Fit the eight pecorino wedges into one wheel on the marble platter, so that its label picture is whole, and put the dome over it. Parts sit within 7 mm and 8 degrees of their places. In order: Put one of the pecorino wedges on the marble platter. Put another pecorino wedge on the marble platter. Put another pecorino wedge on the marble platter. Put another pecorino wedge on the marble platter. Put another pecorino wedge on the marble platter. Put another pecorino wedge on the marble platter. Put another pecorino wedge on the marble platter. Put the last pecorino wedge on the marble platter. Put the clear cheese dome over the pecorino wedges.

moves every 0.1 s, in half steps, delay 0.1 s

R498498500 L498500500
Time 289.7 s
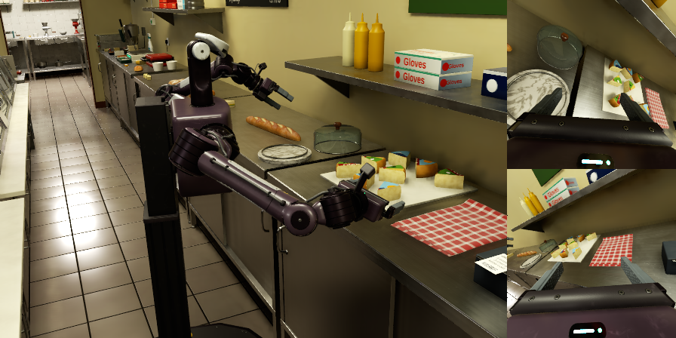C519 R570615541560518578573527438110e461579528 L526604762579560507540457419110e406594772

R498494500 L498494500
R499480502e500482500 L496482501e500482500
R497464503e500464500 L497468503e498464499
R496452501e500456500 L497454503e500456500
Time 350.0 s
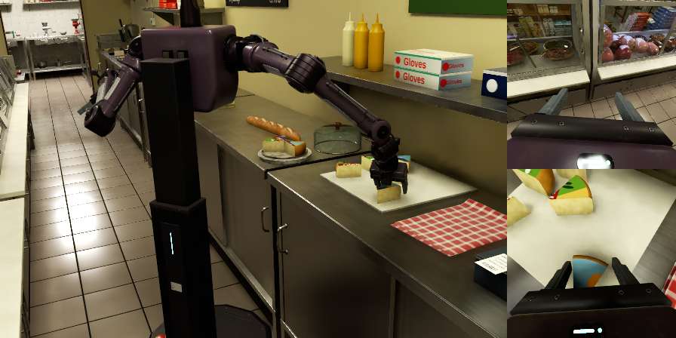C519 R608660655527582551588500453077e532552611 L311606786418557495494500600089e354600705

hold
hold
R498498500500498500475
hold
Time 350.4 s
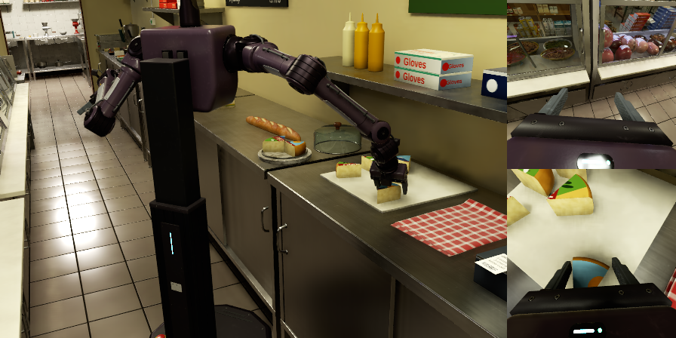C519 R608660656527582551588500453077e532552611 L310606786418557495494500600089e354600705

hold
hold
hold
hold
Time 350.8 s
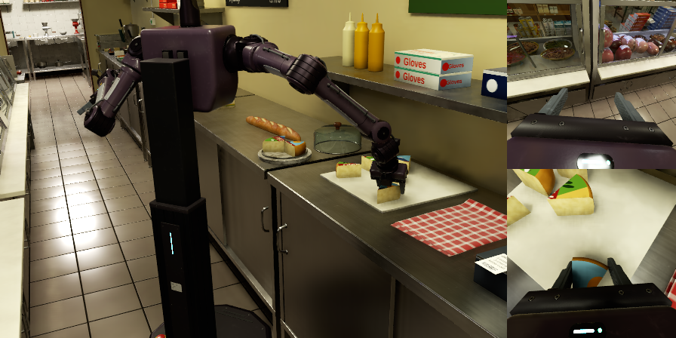C519 R608660656527582551589500454060e533551611 L311606786418557495494500600089e354600705

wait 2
R498478500
R499456502500502500500
R491438513
R479430525500502500500e467470481
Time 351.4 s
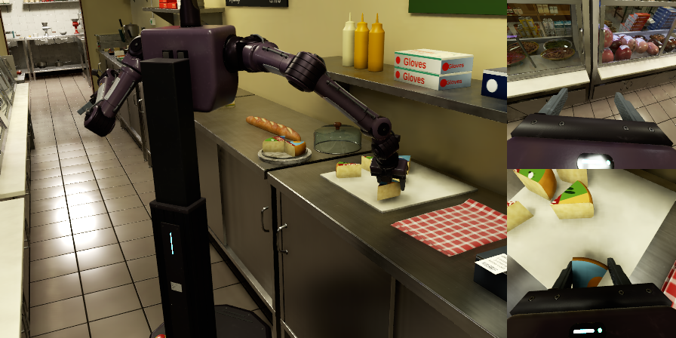C519 R608655656527582551588500453060e531549610 L311606786418557495494500600089e354600705

R465440552500502500500
R454456575502504500500
R449474586502504500500
R446486591500504500500e491506496
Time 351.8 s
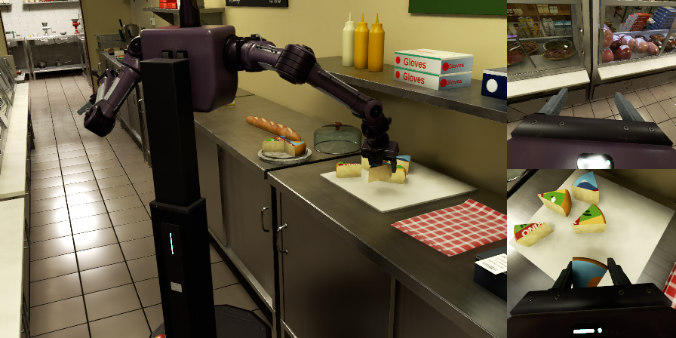C519 R602643666528582550587500451060e524543607 L310606786418557495494500600089e354600705

R446492591500504500500e500514500
R445494589500504500500e507512502
R443494590e516514506
R446492591502504500500e523518511
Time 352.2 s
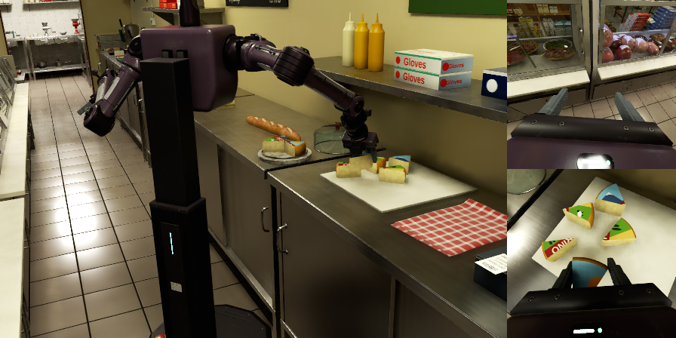C519 R590641687530582549586500448060e524545607 L310606786418557495494500600089e354600705

R446496591e535518518
R444496592500504502500e548520528
R443496590500504502500
R445498589500504500500e583494554
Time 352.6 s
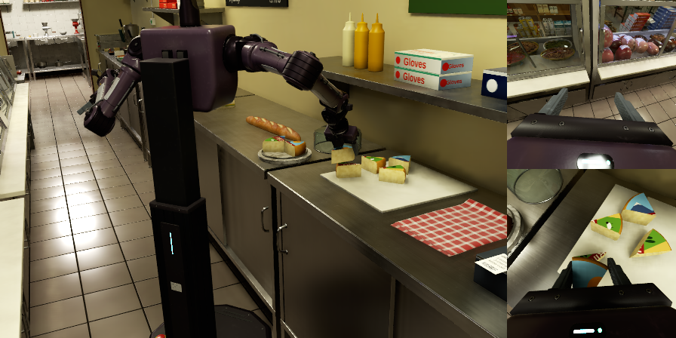C519 R578640707531582548584500446060e532549611 L310606786418557495494500600089e354600705

R445498589e603472580
R443498590500504500500e606474598
R444498592e595488615
R444498592500504500500
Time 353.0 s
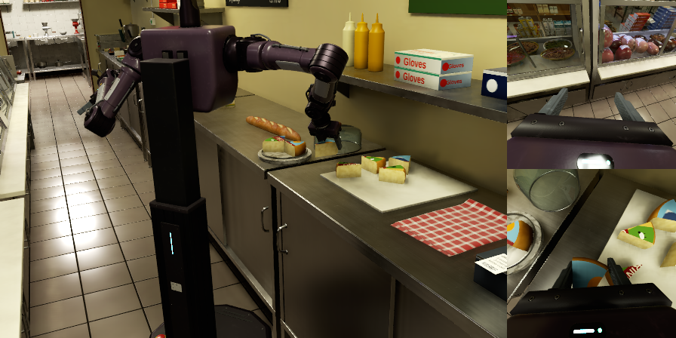C519 R566640727533582547582500443060e553546627 L311606786418557495494500600089e354600705

R441500590500504500500
R443498590502504500500
R443500588500504502500
R443500588500504502500
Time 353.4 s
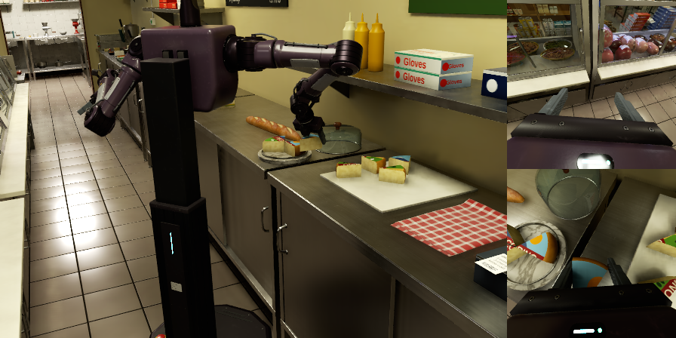C519 R552641751535582546580500440060e570548666 L311606786418557495494500600089e354600705

R443500590500504500500e499510661
R443500588500504500500
R446498585500506500500
R448500576
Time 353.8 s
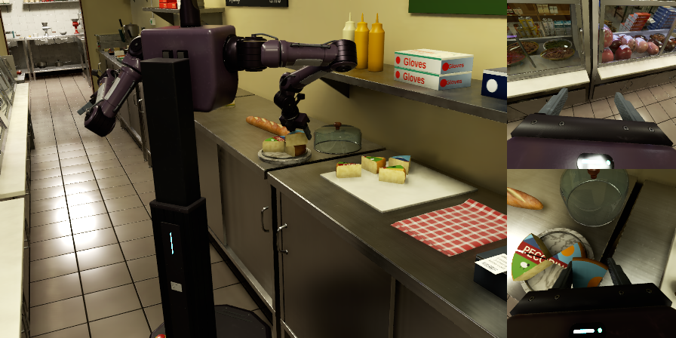C519 R542641769536582545579500438060e570550691 L310607786418557495494500600089e354600705

R457500562
R469500544500502502500
R483498523
R496498507
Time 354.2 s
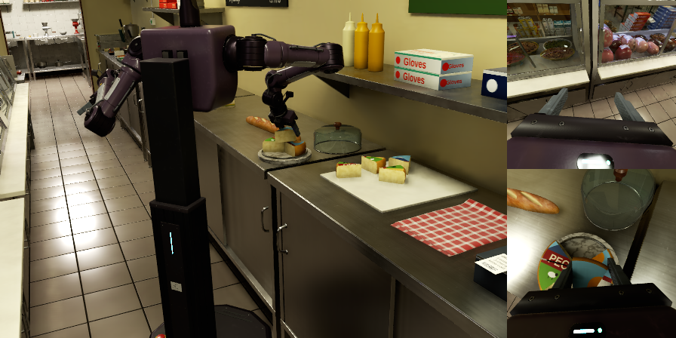C519 R533642784537582544577500436060e563554710 L310607786418557495494500600089e354600705

R502498500502500500500
hold
R499498496
hold
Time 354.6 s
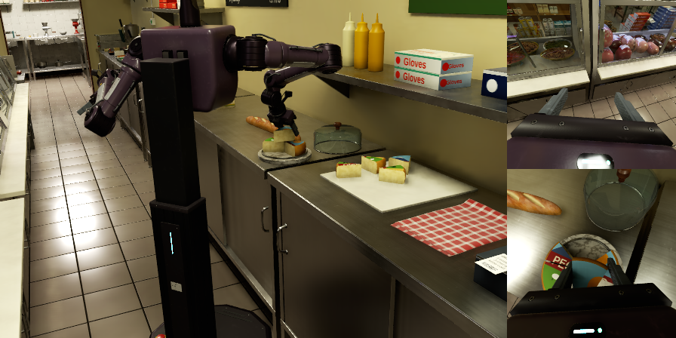C519 R532642785537582544577500436060e562554711 L310607786418557495494500600089e354600705

hold
hold
R501498496
R502498493
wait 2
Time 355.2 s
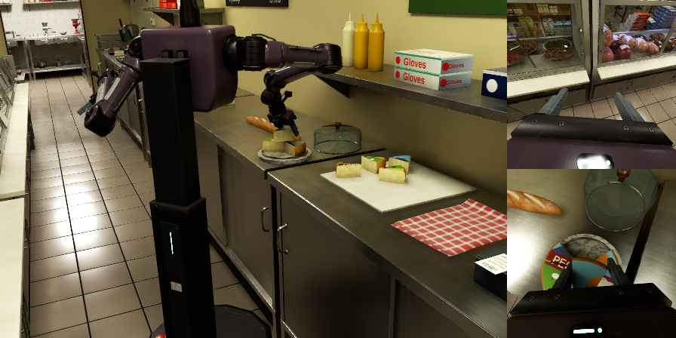C519 R532642785537582544577500436060e562554711 L310607786418557495494500600089e354600705

hold
R514496515
R531496534
R540496546
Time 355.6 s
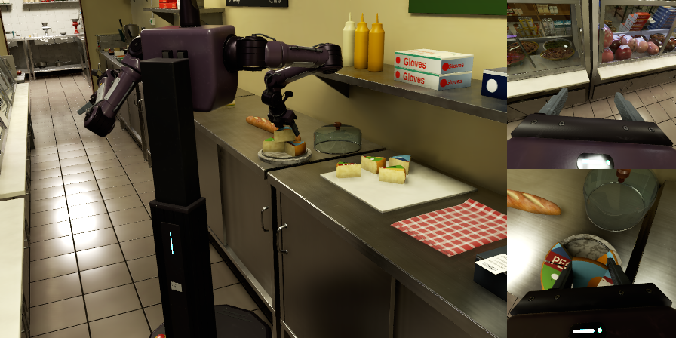C519 R533642786537582544577500436060e562554711 L310607786418557495494500600089e354600705

R542496547500500500500
R536494539e496488511
R525494529
R516500517
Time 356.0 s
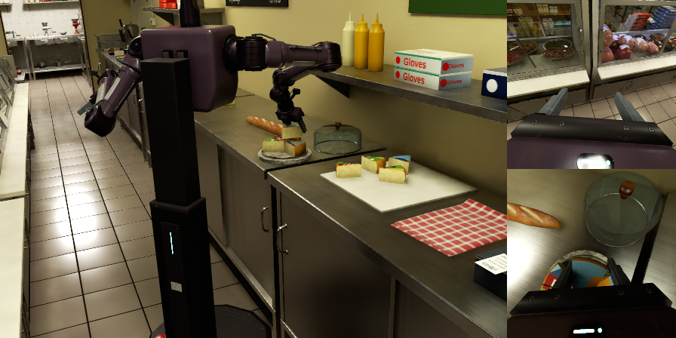C519 R543641797537582544577500436060e561552713 L310607786418557495494500600089e354600705

R510510508
R504526501
R501540498
R501550498
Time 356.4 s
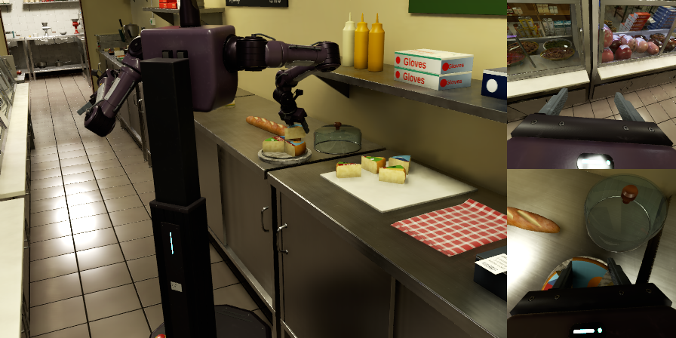C519 R545644799537582544577500436060e561554714 L310607786418557495494500600089e354600705

R501552498
R499542496
R499530496
R501514498
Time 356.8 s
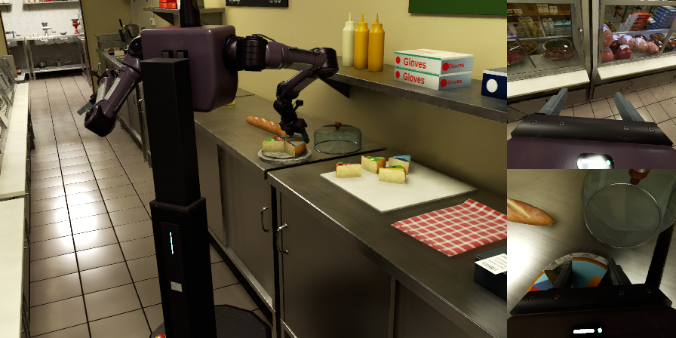C519 R545656799537582544577500436060e559559715 L310607786418557495494500600089e354600705

hold
R499498496
hold
R500498498500500500527
hold
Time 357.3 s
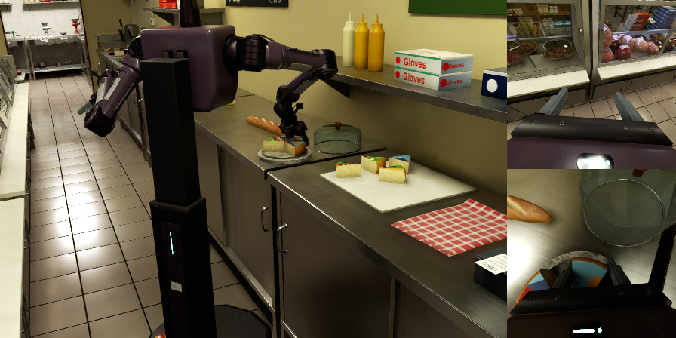C519 R545658799537582544577500436060e558560716 L310607786418557495494500600089e354600705

hold
hold
hold
hold
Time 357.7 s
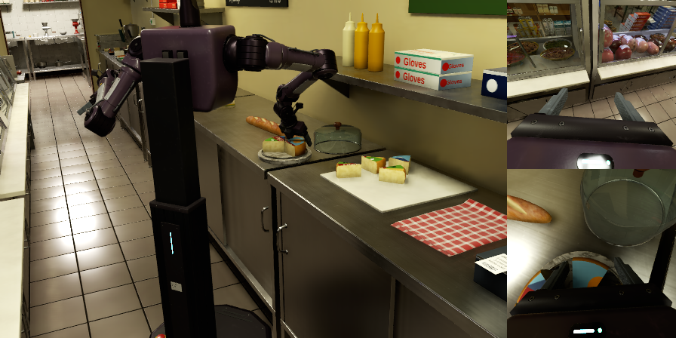C519 R545657800537582544577500436087e558560716 L310607786418557495494500600089e354600705

R503500495
R508500492
R513500487498502500500
R517498477498514500500
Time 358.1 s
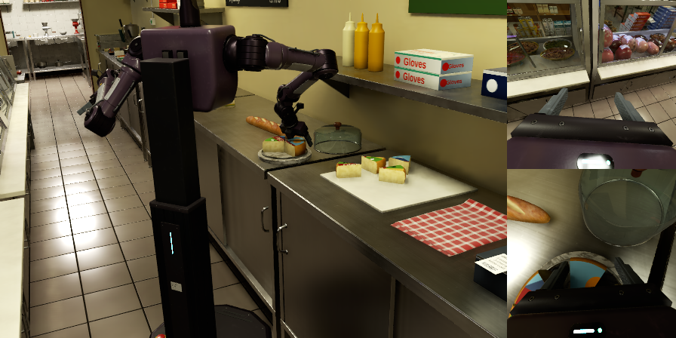C519 R546658799537582544577500436087e559560715 L310607786418557495494500600089e354600705

R515498470500526500500
R510500463500536500500
R505500462500540500500e485522514
R503498468500534500500
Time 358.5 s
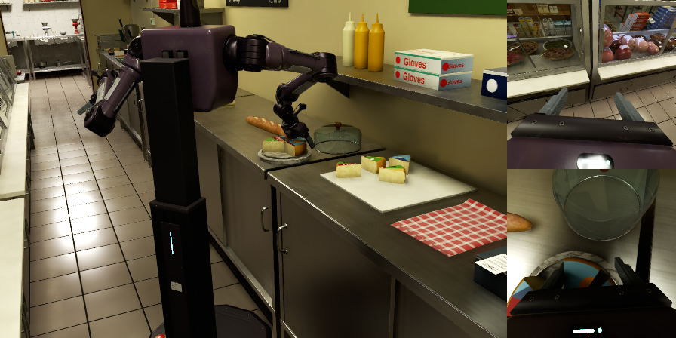C519 R548658792545582534561500421087e558562714 L310607786418557495494500600089e354600705

R500498475500526500500
R501498485500516498500
R501500494
R501500498500500500500
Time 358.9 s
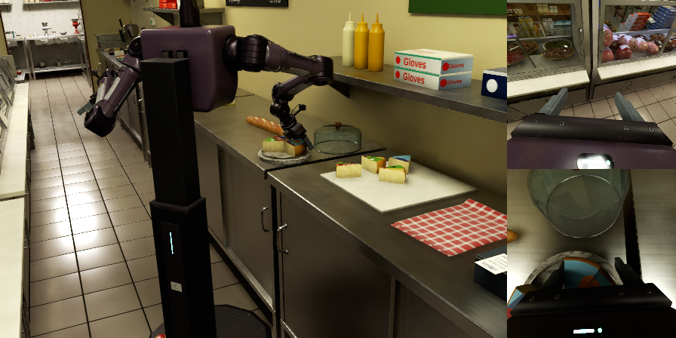C519 R548658788551582526547499412087e555566717 L310607786418557495494500600089e354600705

R501498498
R500494498500500500523
R496478501
R491456504
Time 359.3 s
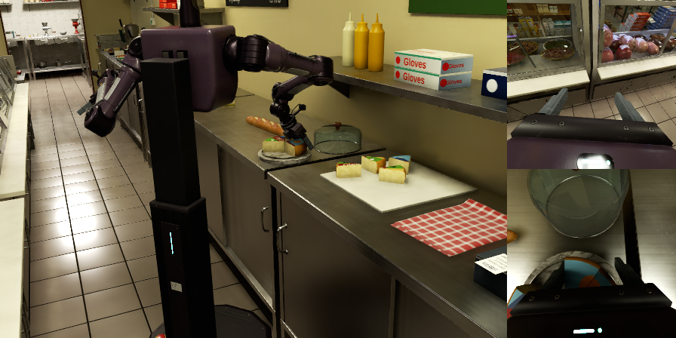C519 R548657788551582526547499412087e556566717 L310607786418557495494500600089e354600705

R490438492499500504500
R494434475498502509500e520458489
R518452446495508522500e539452456
R541476420492512535500e555464411
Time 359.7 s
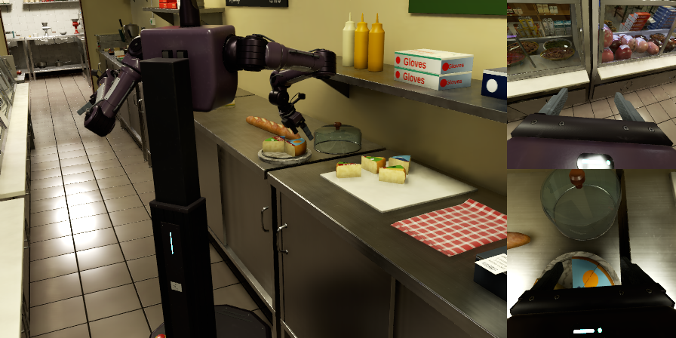C519 R547644786546585525546501411110e558560716 L310607786418557495494500600089e354600705

R554490409493510541500
R557492410499508539500
R553494411504508534500
R551492414507506527500
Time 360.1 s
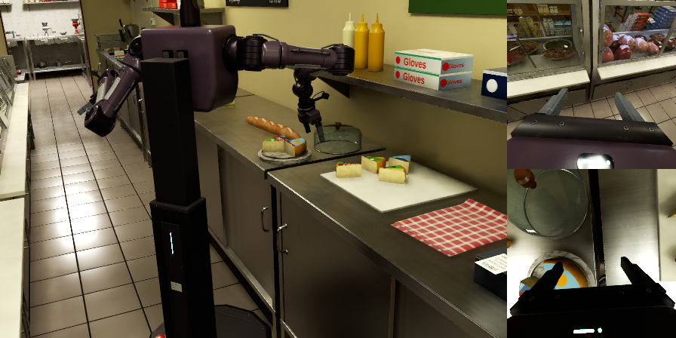C519 R558641766522595520537511408110e569554691 L311606786418557495494500600089e354600705

R554492417511502522500
R557494419514500515500
R559496418516496508500
R559496418519494502500
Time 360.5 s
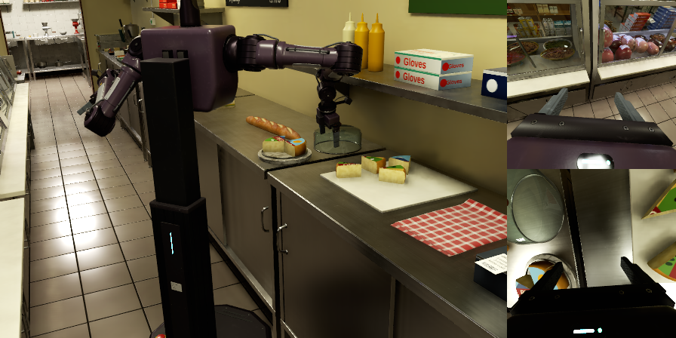C519 R570640748508595529534524409110e570549662 L310607786418557495494500600089e354600705

R561498418521490495500
R561500418520486489500
R559502418519482483500
R561504420520476479500
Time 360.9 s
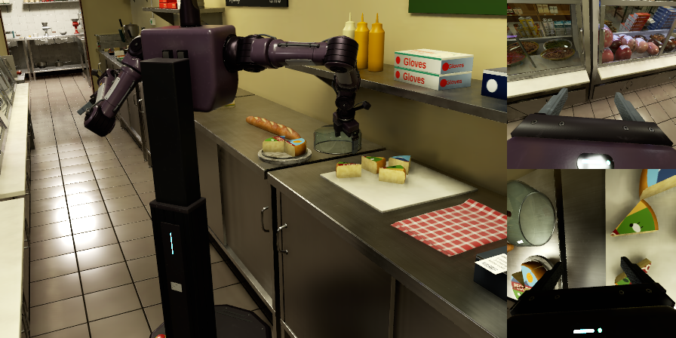C519 R586640727511588545546536419110e558540634 L311606786418557495494500600089e354600705

R561504420518472473500
R561504420515468468500e466482461
R559506420512462466500
R558506422510458465500
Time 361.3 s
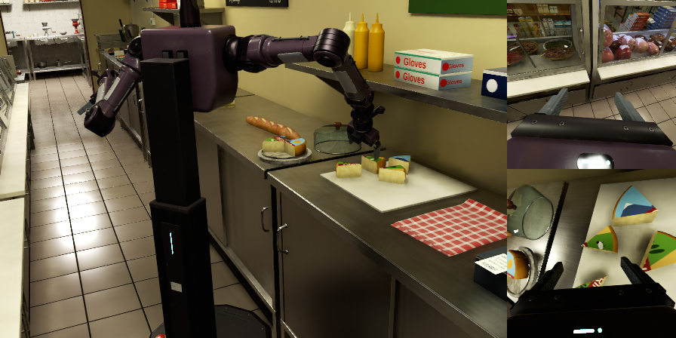C519 R598641712516580557568533435110e552536627 L311606786418557495494500600089e354600705

R552508426508456465500
R547508431506456466500
R542508436503456468500
R538508444501458471500
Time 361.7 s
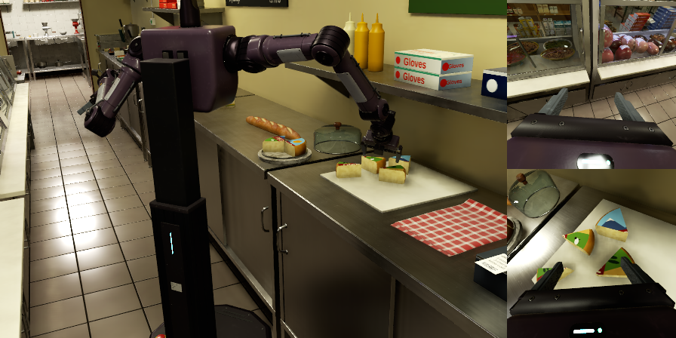C519 R609643695515573567592514464110e551535626 L311606786418557495494500600089e354600705

R533506451501470479500
R525504459499482488500
R515502476499490494500
R504500491
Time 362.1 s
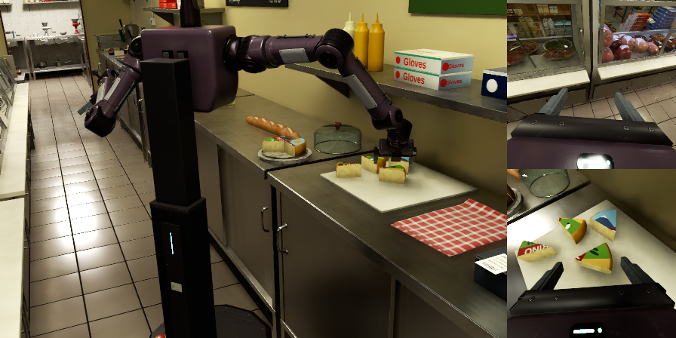C519 R617645685510571570599501485110e555537630 L311606786418557495494500600089e354600705

hold
R498498500
hold
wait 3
R496496501
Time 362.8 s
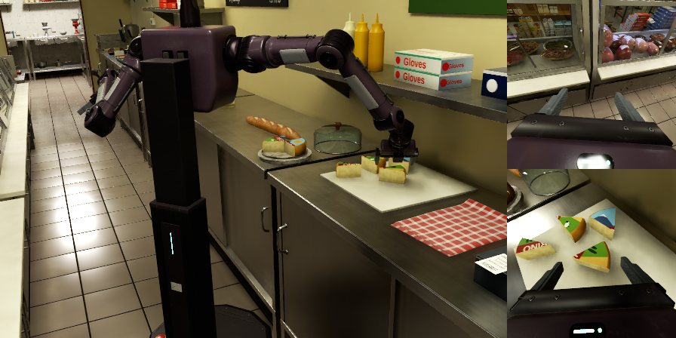C519 R617645685510571570599501485110e555537630 L311606786418557495494500600089e354600705

hold
R496498501
hold
hold
R499516513
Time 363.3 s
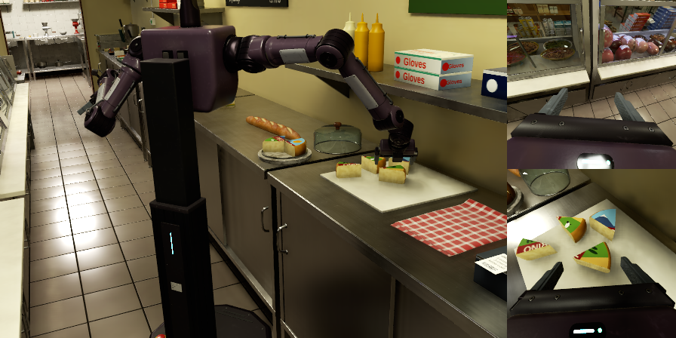C519 R617645685510571570599501485110e555537630 L311606786418557495494500600089e354600705

R500534527501498498500
R504544534
R504544534
R503538528
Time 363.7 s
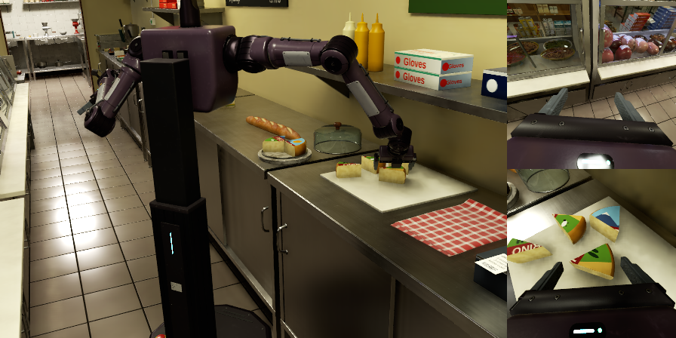C519 R617653691510571570599500486110e559542635 L311606786418557495494500600089e354600705

R498526519
R498512509
R496502501
hold
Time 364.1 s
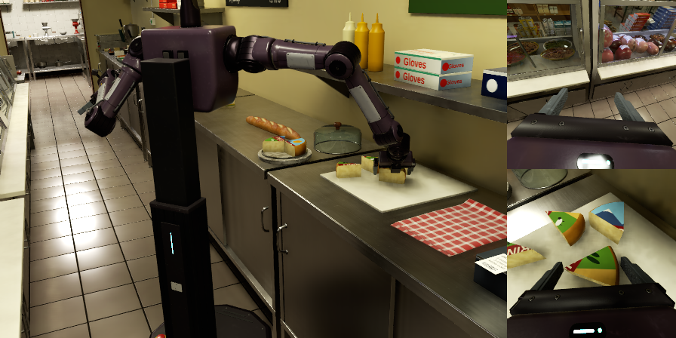C519 R618658695510571570599500486110e563547641 L311606786418557495494500600089e354600705

hold
R498498499500500500476
hold
hold
hold
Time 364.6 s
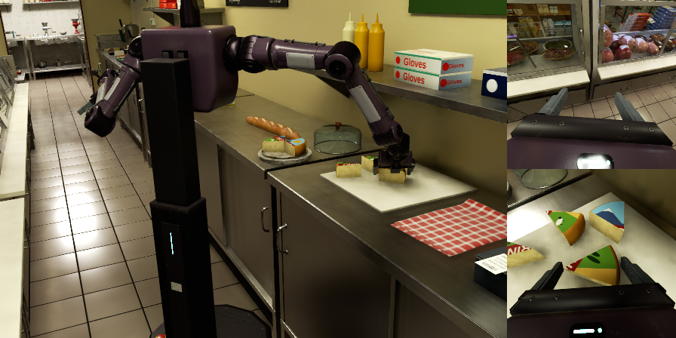C519 R618658695510571570599500486104e563547641 L311606786418557495494500600089e354600705

hold
hold
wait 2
R498480499
R498462499500502500500
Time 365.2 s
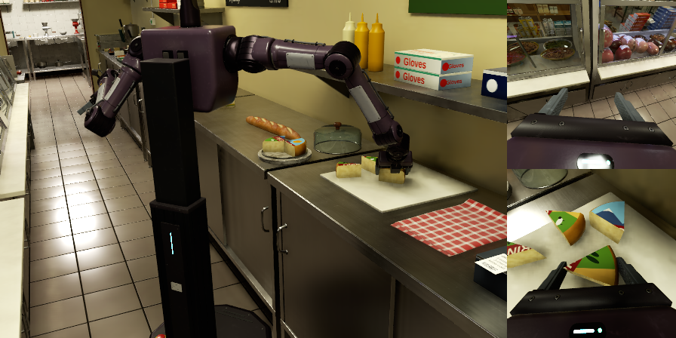C519 R618658695510571570599500486093e562546640 L311606786418557495494500600089e354600705

R498444499500506500500
R493434498502514500500
R488436493502532500500
R481448488500548500500
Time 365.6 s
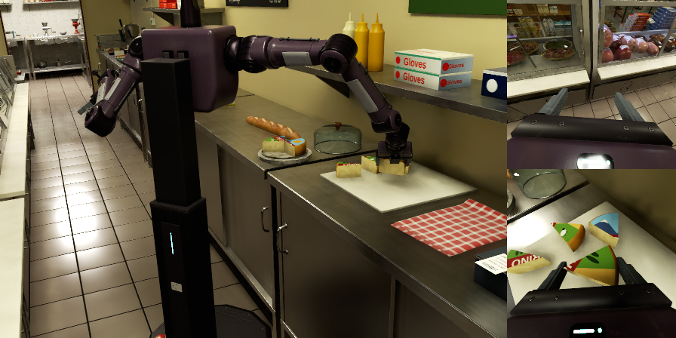C519 R618648695514571569598500480093e557540632 L311606786418557495494500600089e354600705

R468466485500552500500
R457484482502552500500
R454496480502554500500
R454504478500554500500
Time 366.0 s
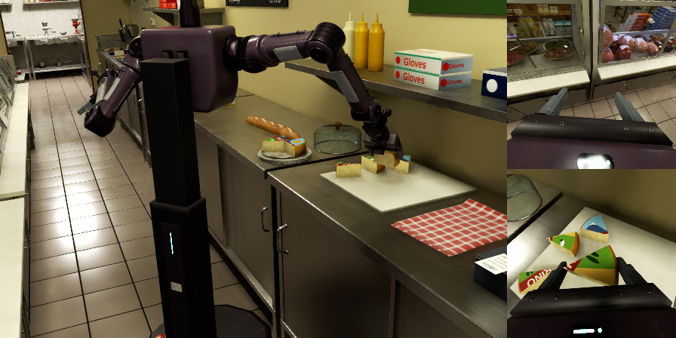C519 R611640691539570559583500444093e547531622 L311606786418557495494500600089e354600705

R456508478500552500500
R458510479500548500500
R465508482500538500500
R472506486500528500500e500512498
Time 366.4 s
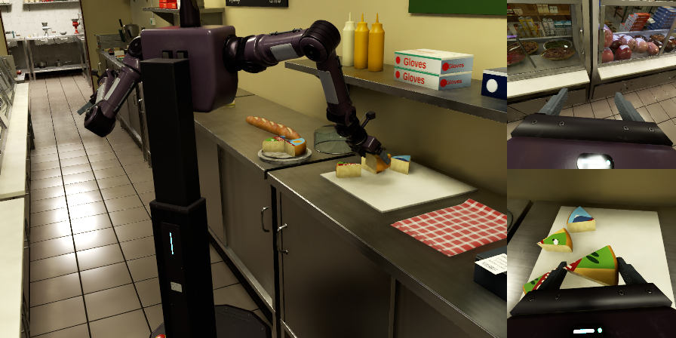C519 R600642686561571537551500414093e543531619 L311606786418557495494500600089e354600705

R484504492500516500500
R493502498500506500500
hold
hold
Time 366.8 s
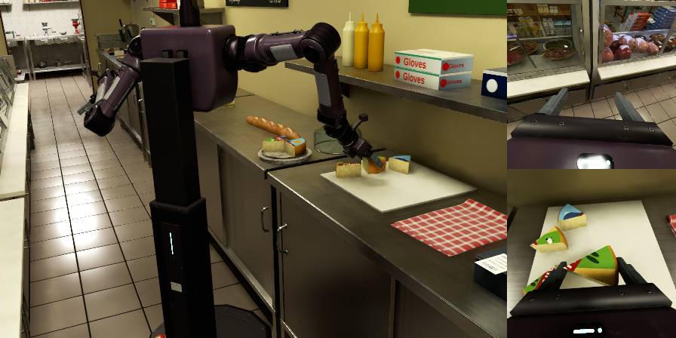C519 R598643685564571530542501409093e544532619 L310606786418557495494500600089e354600705

hold
R498518499500500498500
R500540498
R502548500500502498500e550520546
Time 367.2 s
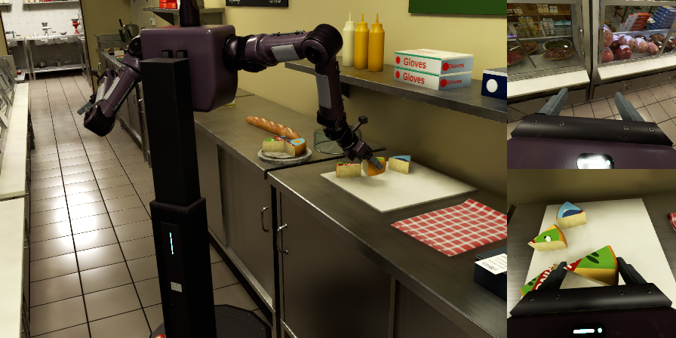C519 R597647685564570530542500409093e545533620 L310606786418557495494500600089e354600705

R500548500e549522550
R498540500e536520539
R498526500e523516527
R496512499e512508516
